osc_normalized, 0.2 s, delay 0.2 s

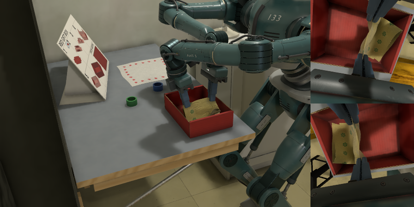R 339 26 860, 12 7 -99, -3 -100 -7, 2. L 439 22 859, -20 7 -98, 3 100 6, 3. Base. Camera 919 1026 1488, -30 -82 -49, -92 37 -7

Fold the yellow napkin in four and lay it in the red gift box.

[0.000, -0.066, -0.070, -0.021, 0.015, 0.000, 0.93, -0.007, -0.064, -0.073, -0.030, -0.016, 0.000, 0.92, 0.000, 0.000, 0.000]
